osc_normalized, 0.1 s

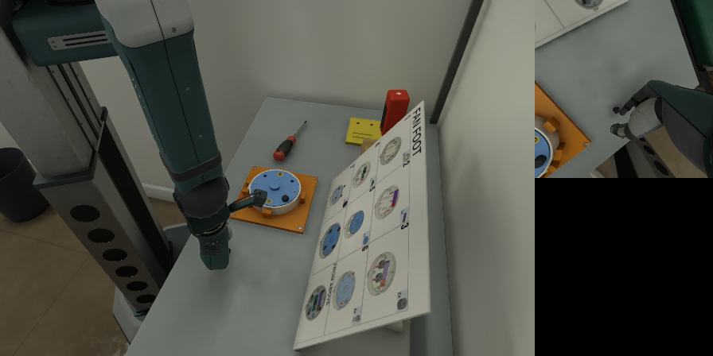R 210 -296 56, 11 72 -69, -26 -65 -71, 11, tips 16 28 125, 15 66 125, 7 43 74. Base. Camera 248 -704 632, 11 69 -71, 98 -21 -5

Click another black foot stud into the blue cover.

[0.000, 0.005, -0.005, -0.100, -0.047, 0.174, 0.77, 0.000, 0.000, 0.000, 0.000, 0.000, 0.000, 0.000, 0.000, 0.000, 0.000, 0.000, 0.000]
